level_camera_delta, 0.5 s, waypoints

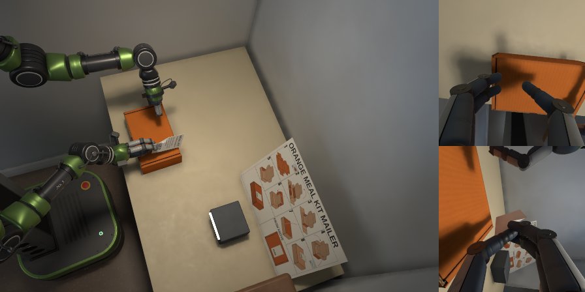R -123 1175 498, 92 14 35, 13 -99 5, 0, tips 0 1 142, 12 2 143, -12 1 144. L -126 1193 666, -1 100 2, 37 2 -93, 34, tips 0 26 146, 12 -25 146, -12 -25 146. Base. Camera 2106, 9 91 40, 100 -10 0

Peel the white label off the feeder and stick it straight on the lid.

R458508555500499500501t500523483i500483491m500483489 L500500500500500500501t500500500i500500500m500500500
